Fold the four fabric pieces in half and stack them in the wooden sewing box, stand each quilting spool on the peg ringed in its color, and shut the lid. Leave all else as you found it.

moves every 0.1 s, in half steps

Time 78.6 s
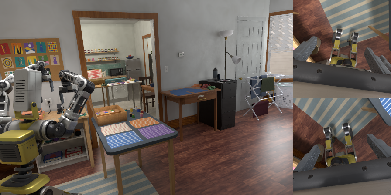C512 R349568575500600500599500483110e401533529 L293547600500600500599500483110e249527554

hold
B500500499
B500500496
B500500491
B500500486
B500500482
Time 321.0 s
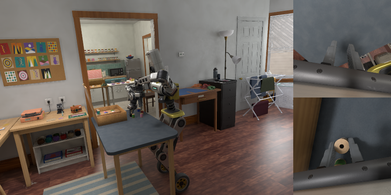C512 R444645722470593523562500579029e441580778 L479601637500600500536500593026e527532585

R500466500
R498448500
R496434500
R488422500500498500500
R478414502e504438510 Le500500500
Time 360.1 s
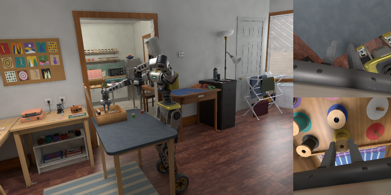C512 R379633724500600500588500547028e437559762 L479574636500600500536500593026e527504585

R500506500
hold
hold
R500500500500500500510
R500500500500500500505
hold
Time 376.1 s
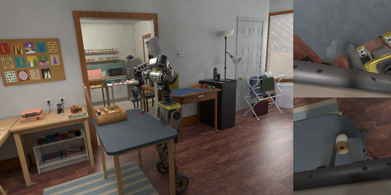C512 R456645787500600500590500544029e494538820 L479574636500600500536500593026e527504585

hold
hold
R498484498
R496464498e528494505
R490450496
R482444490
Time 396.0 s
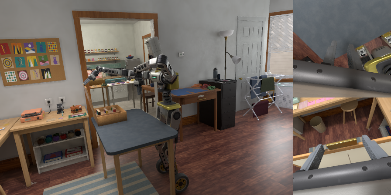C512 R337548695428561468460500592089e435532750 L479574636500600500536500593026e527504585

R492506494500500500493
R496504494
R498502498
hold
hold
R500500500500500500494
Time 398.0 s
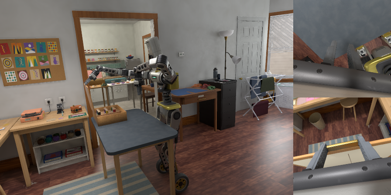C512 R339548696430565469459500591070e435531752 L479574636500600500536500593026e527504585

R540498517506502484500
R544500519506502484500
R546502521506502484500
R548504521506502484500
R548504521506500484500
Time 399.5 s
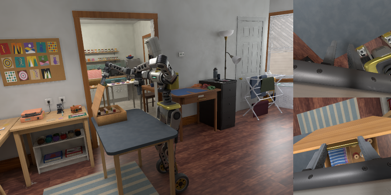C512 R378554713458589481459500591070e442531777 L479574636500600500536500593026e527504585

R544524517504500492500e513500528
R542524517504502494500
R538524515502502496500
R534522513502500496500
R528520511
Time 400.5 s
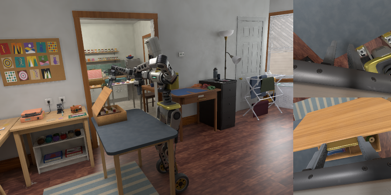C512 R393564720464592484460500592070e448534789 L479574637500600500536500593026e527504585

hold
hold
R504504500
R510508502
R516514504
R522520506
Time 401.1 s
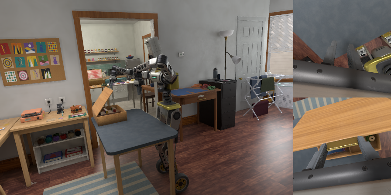C512 R395566721464592484460500592070e449535791 L479574636500600500536500593026e527504585

R528528511
R532532511
R532536511
R534540513
R532542513
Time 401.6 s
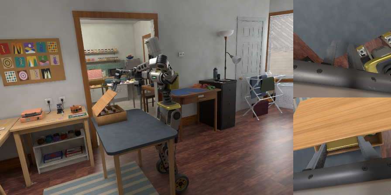C512 R404576725464592484459500591070e454539798 L479574637500600500536500593026e527504585

R530542511500500502500
R530544511
R528548511
R526548508
R524548508
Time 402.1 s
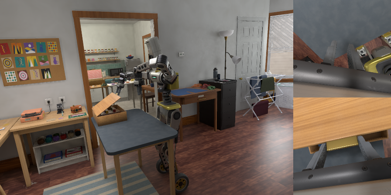C512 R411587729463591483459500591070e461543804 L479574637500600500536500593026e527504585

R522550506500502502500
R520550506
R518550504
R516550504
R514550504500502502500
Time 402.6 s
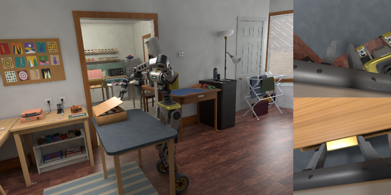C512 R417601731462591483459501591070e465546808 L479574637500600500536500593026e527504585

R512550502500500504500
R510546502
R508542500
R506538500500502502500
R504534498
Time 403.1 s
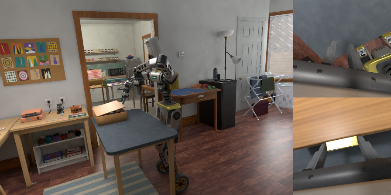C512 R421616733460590482459500591070e466548808 L479574637500600500536500593026e527504585

R504530498
R502526498
R502522498500502502500
R500516496
R500512496
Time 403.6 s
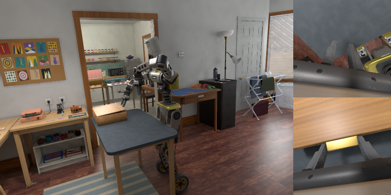C512 R421623733459589481459500591070e466550808 L479574637500600500536500593026e527504585

R500510496
R500510496
R500508496e492498496
R500506496e492496496
R500504496500502502500
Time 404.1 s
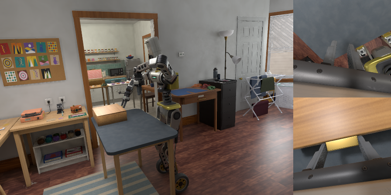C512 R421625733459589481459500591070e465550807 L479574637500600500536500593026e527504585

R500506496
R500504496
hold
R500500496
hold
hold
R500500500500500500500
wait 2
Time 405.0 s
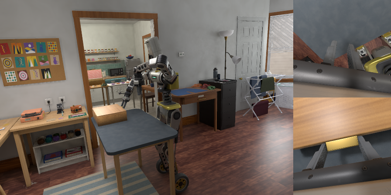C512 R421627733458589481459500591070e465550807 L479574636500600500536500593026e527504585

hold
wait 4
R500500500500500500510
R500500500500500500508
hold
hold
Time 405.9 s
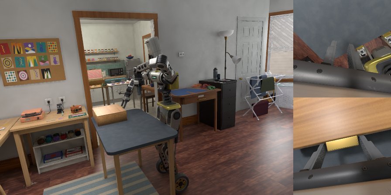C512 R421627733458589481459500591078e465550807 L479574636500600500536500593026e527504585

R500500500500500500517
hold
hold
hold
R500498500500500500505
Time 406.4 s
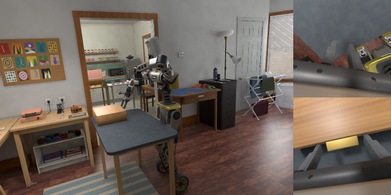C512 R422627733458589481459500591100e465550807 L479574636500600500536500593026e527504585

R504488502
R510476502
R518460506
R522450514
R520448522
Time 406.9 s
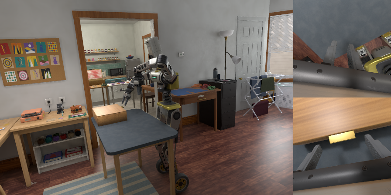C512 R426617735458589481459500591100e470548811 L479574636500600500536500593026e527504585

R515450530
R509454540
R505456548
R499458558
R495462560
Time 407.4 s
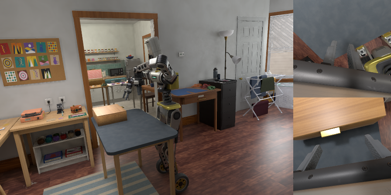C512 R427604749458589481459500591100e486542818 L479574636500600500536500593026e527504585

R493474550
R493486534
R496492516
R498498504
hold
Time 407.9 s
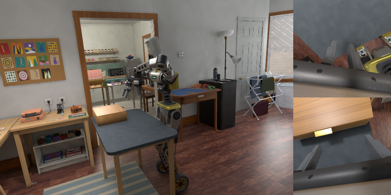C512 R426601755458589481459500591100e494541820 L479574636500600500536500593026e527504585

hold
hold
hold
hold
hold
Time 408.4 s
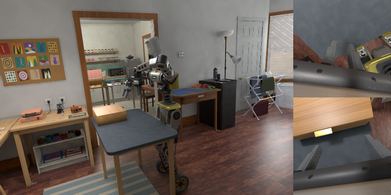C512 R426601755458589481459500591100e494541820 L479574636500600500536500593026e527504585

done
